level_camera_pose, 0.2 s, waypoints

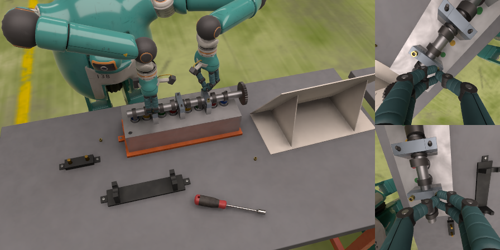R -125 816 726, 0 100 0, 15 -1 -99, 0, tips 0 -5 143, 12 7 145, -12 4 145. L 54 816 828, -1 100 0, -75 -1 66, 0, tips 0 4 144, 12 -8 146, -12 -5 145. Base. Camera 991, -1 78 62, 100 1 0
R469704431500600500515499401000t500500500i500500500m500500500 L513704457499600500425499566000t500500500i500500500m500500500 B500500500

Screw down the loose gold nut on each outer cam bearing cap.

R469704432500600499466499406000t500503499i500497499m500498499 L514705457499600501466499594000t500498499i500503499m500501500
